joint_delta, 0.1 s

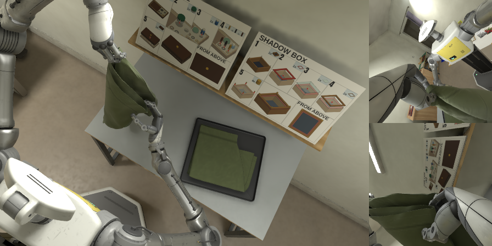R joints 21 42 -38 134 133 17 20, 508 -9 1195, 1 87 50, 100 -1 0, 46, tips 14 20 134, 25 81 135, 6 82 136, -11 82 131. L joints 107 51 -44 76 151 -103 -74, 525 64 1499, 11 -36 -92, 87 49 -9, 0, tips 18 -46 132, 18 -60 135, 7 -59 134, -11 -54 131. Torso joints 810. Base. Camera 158 -307 2322, 33 10 -94, 50 -86 8

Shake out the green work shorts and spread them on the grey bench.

R494503508500496493507493t501504500i500495500m500495500r500496500 L501500500499500499500500t503475488i503519492m499507497r500499500
